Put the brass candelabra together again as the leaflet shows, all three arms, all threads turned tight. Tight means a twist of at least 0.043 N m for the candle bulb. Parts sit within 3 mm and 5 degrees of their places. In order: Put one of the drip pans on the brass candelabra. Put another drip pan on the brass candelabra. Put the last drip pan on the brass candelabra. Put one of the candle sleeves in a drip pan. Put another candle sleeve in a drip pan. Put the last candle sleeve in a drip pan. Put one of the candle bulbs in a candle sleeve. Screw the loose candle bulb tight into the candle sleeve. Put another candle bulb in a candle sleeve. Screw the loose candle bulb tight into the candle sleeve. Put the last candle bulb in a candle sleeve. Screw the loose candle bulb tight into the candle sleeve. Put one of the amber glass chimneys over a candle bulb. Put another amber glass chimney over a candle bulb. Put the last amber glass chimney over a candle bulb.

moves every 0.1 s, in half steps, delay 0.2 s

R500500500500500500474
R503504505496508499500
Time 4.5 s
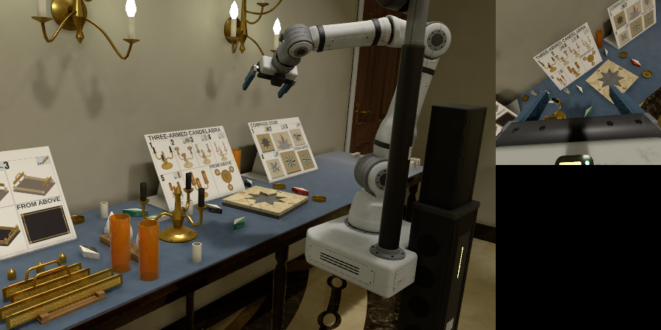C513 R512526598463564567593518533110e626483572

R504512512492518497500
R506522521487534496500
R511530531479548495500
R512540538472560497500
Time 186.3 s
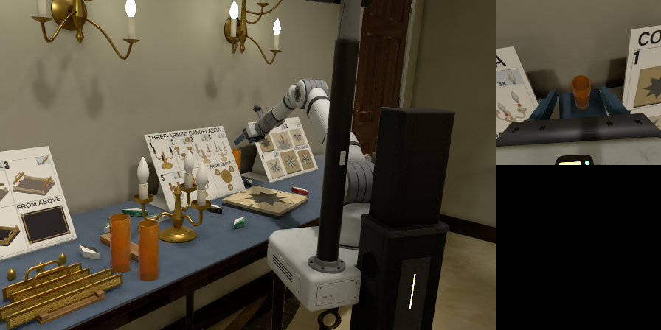C513 R496593741443558558571500570078e554528624

R500510500
hold
hold
R499500502
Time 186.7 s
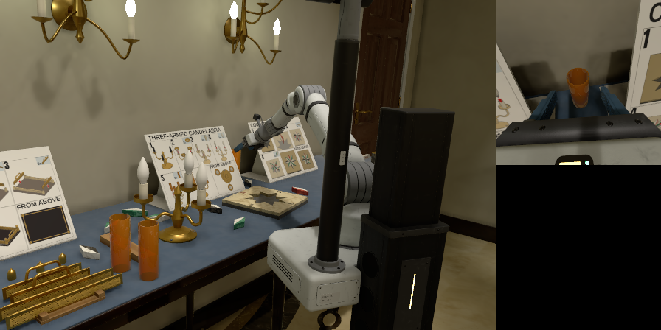C513 R496602743443558559572500570078e554532626

R491508508
R483518518
R475526523
R475528525
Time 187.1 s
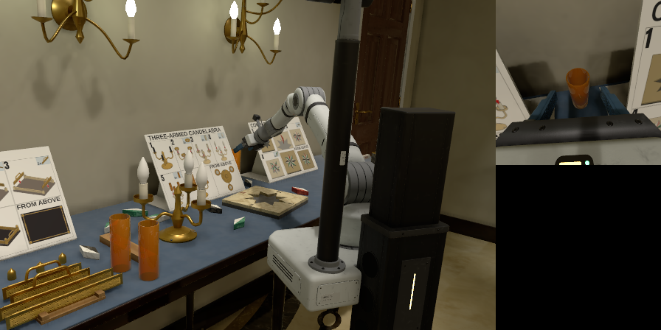C513 R495604744443558559572500570078e553533627

R472528526
R472526526501500503486
R478522522
R484516516
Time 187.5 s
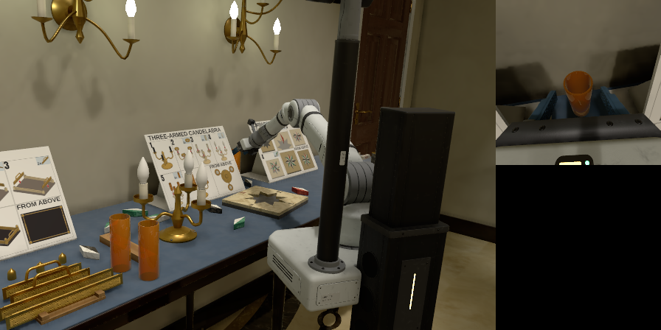C513 R489610750443558559572500570078e550544631

R490508509
hold
hold
R502498501500500500483
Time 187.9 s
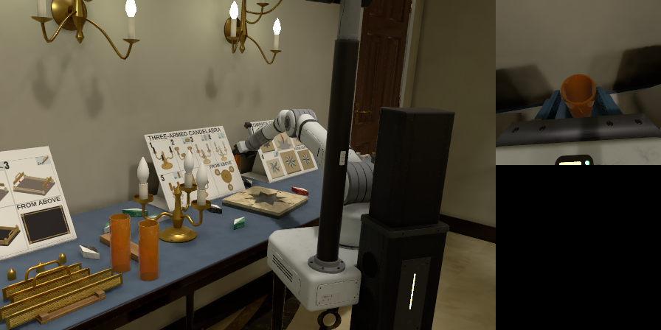C513 R486613753443557559572500570064e548553633

hold
hold
hold
hold
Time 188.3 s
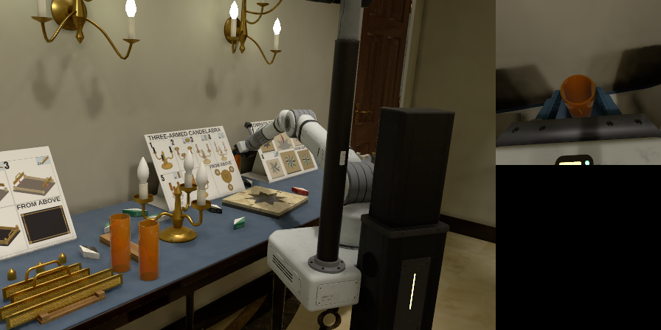C513 R486613753443557559572500570058e548553633

hold
hold
R501500498500500500494
hold
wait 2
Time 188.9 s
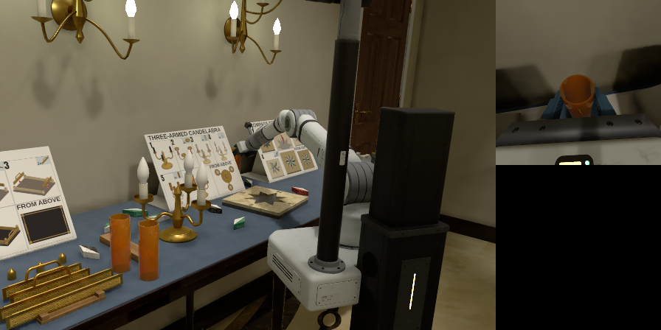C513 R486613753443557559572500570051e548553633

hold
R501482496
R503462492
R514438477
R527430458500502500500
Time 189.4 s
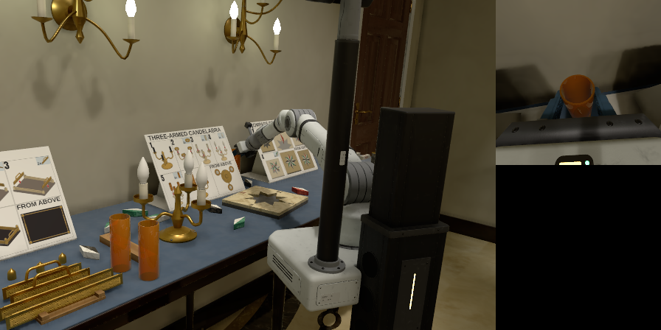C513 R487612752443557559572501570051e548552633

R540422439
R546422427501502498500
R550422422
R547422419498502499500
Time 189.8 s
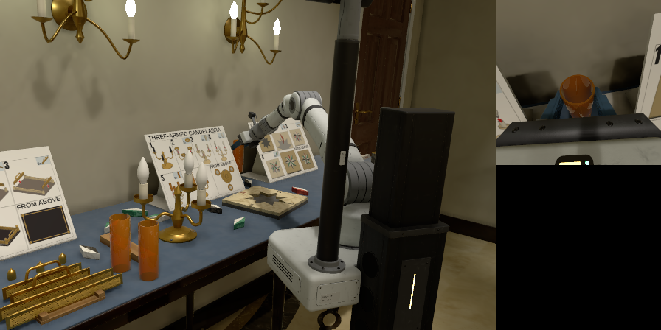C513 R490601747443557559572500569051e551533626

R541422417
R536422413
R523424408500496500500
R508428401500494500500
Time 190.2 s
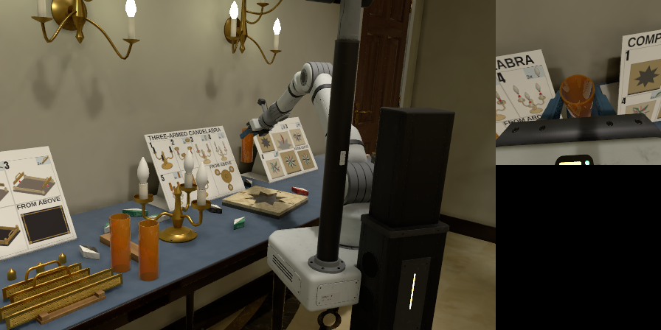C513 R501582728445557560574500568051e558510611

R489436397500490500500
R475444394500486500500
R460454394500484500500
R450462392500482500500
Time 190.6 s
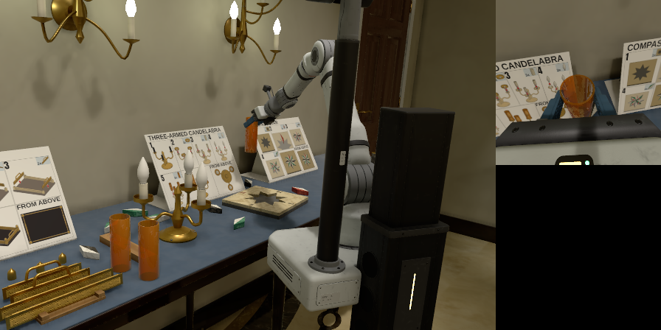C513 R503567708442557558571500570051e562495592

R444464392498480499500
R441466393498480499500
R441468393500478500500
R439468393499478502500
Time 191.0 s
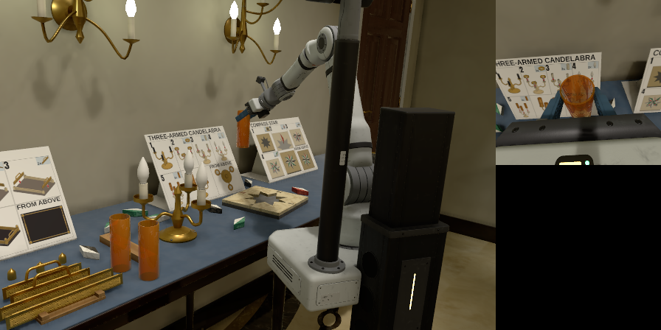C513 R494559685436557551562500579051e564487576

R439468393499478502500
R439468393500476500500
R441470393500474500500
R441468393500474500500
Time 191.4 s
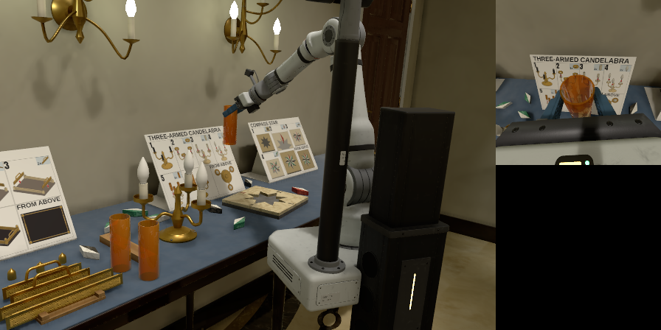C513 R481552662429557541549500587051e565483563

R444468392500474500500
R447468389500474500500
R449468388499472502500
R451468388499472502500
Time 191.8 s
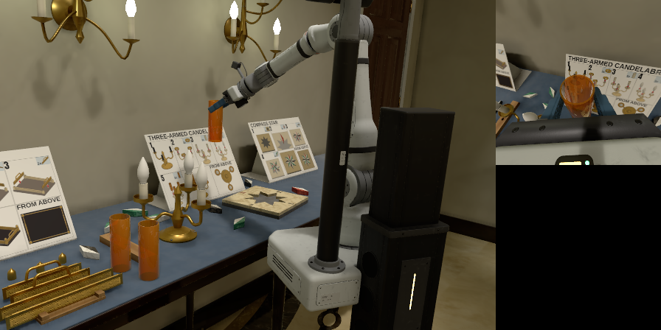C513 R469546640423557527533499594051e568481554

R454474393500474500500
R458482401500476500500
R464496420499478502500
R473510442499484502500
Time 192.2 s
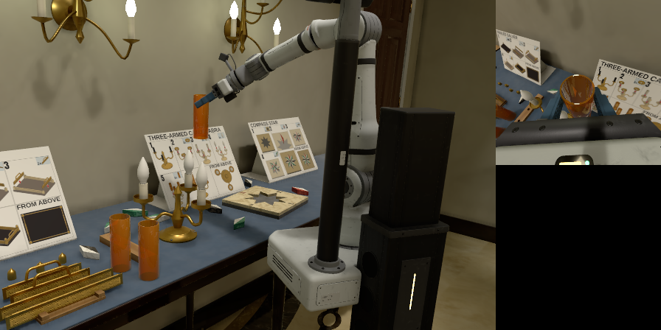C513 R459540617419557512515499599051e571480547

R484520467500490500500
R492524485
R497516495
hold
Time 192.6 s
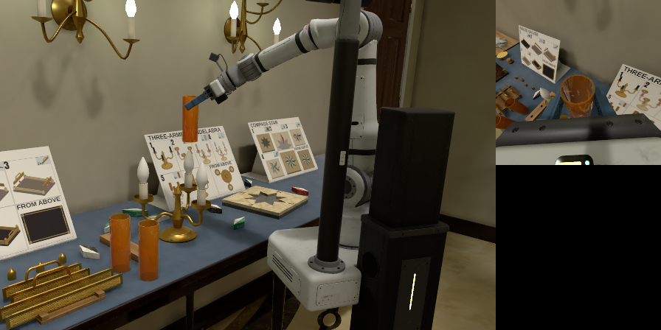C513 R453541604418557503503499600051e571480546

hold
hold
hold
R502516501
R502536501
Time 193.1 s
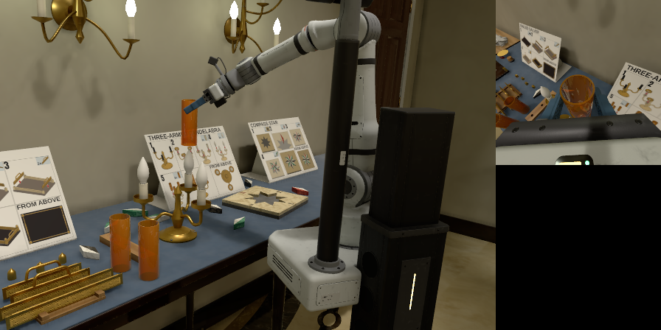C513 R453544603418557502502500600051e570480547

R500558500
R500572500
R500582500
R502584501
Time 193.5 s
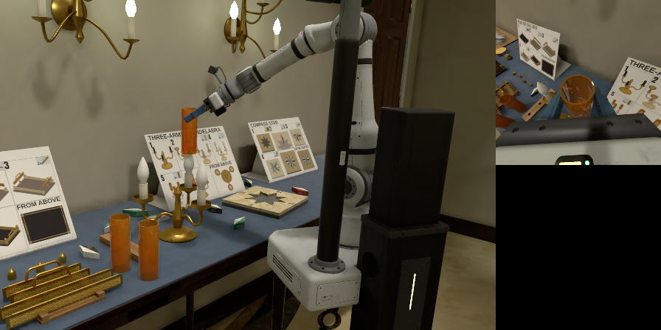C513 R453553603418557502502499600051e568480548

R502580501
R500570500
R501552498
R501536498
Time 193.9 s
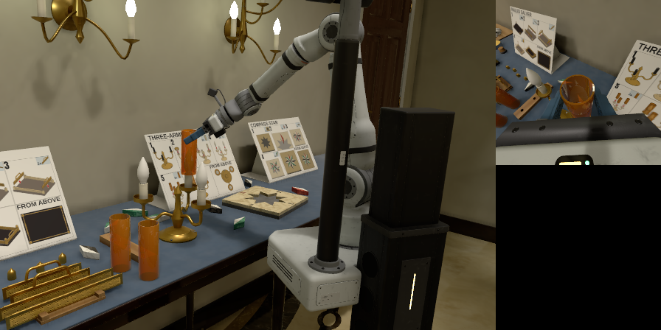C513 R453570603418557502502499600051e561481554

R503516499
hold
hold
R500500500
